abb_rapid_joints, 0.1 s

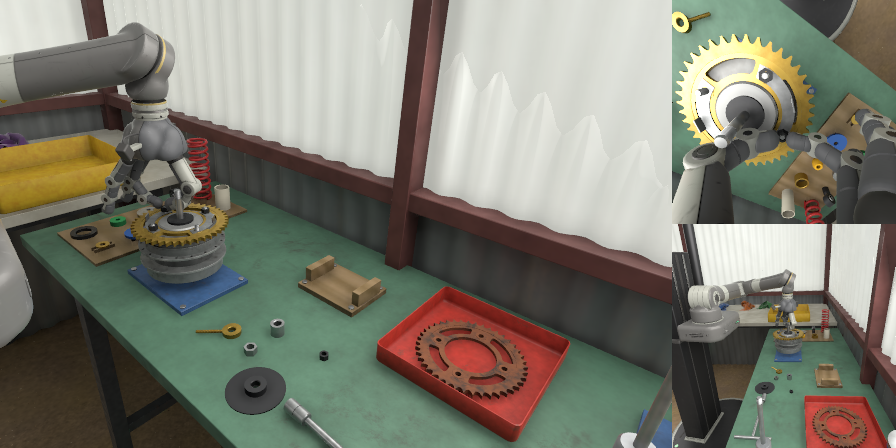R joints -94 94 -101 125 42 127 158, 423 225 882, 0 0 -100, -59 81 0, 8, tips 0 -18 158, 30 100 173, 0 13 160, -30 103 173. Torso joints 711. Base. Camera 140 -581 1243, 61 66 -44, 75 -66 5
MoveAbsJ [-93.9,93.9,-101.2,124.8,41.9,126.5,158.4], vmax, fine, tool0;
g_MoveTo 7.7;
Set_thumb [0.0,-18.1,158.3];
Set_index [30.3,100.3,173.1];
Set_middle [0.0,12.8,159.9];
Set_ring [-30.3,103.3,172.5];
Set_torso [711.4];
Set_base [0.0,0.0,0.0];

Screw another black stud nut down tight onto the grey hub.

MoveAbsJ [-94.5,90.8,-99.6,125.0,43.2,121.6,147.0], vmax, fine, tool0;
g_MoveTo 14.2;
Set_thumb [0.0,-21.6,158.4];
Set_index [30.3,101.2,172.7];
Set_middle [0.0,16.3,160.1];
Set_ring [-30.3,103.9,172.1];
Set_base [-0.1,0.0,0.0];
